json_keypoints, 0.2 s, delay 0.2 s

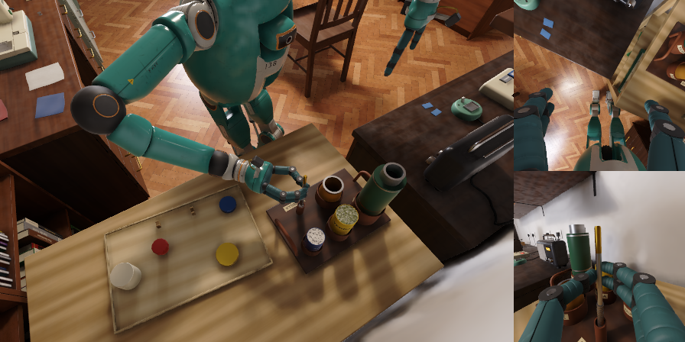R 471 -354 157, 96 29 1, 29 -96 0, 2, tips 0 -10 144, 12 9 146, -12 9 146. L 490 81 292, 0 -1 -100, 0 -100 1, 126, tips 0 75 145, 12 -74 147, -12 -74 147. Base. Camera 588 -661 742, -35 41 -84, 79 61 -3
{"right": {"points": [356.7, -388.5, 155.6, 468.3, -343.2, 156.7, 474.7, -364.2, 156.6], "thumb": [0.0, -10.3, 144.4], "index": [11.5, 8.8, 146.4], "middle": [-11.5, 8.8, 146.0]}, "left": {"points": [490.3, 81.6, 411.9, 490.3, 7.9, 292.3, 490.0, 154.0, 291.5], "thumb": [0.0, 75.1, 145.4], "index": [11.5, -74.1, 146.5], "middle": [-11.5, -74.1, 146.5]}, "base": [0.0, 0.0, 0.000]}

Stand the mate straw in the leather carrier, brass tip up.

{"right": {"points": [356.7, -387.9, 120.2, 468.7, -343.6, 121.4, 474.5, -362.7, 121.4], "thumb": [0.0, -0.3, 139.6], "index": [11.5, -1.2, 142.4], "middle": [-11.5, 0.7, 142.5]}, "base": [-0.1, -0.1, 0.000]}
